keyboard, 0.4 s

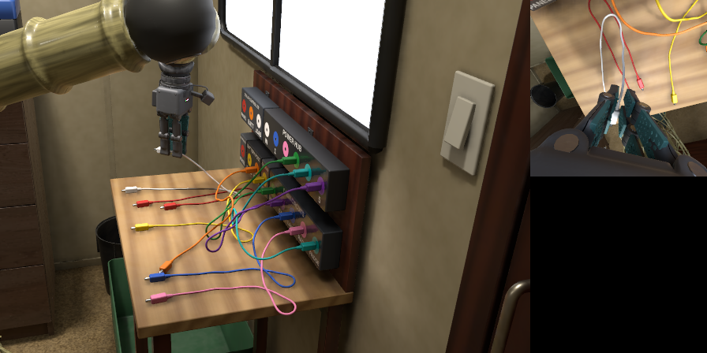R -188 476 1217, -5 100 2, -28 0 -96, 12. Camera 1366, 2 41 91, 100 -4 0

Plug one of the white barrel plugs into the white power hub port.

> d41 r73 s17 i1 e45 x12
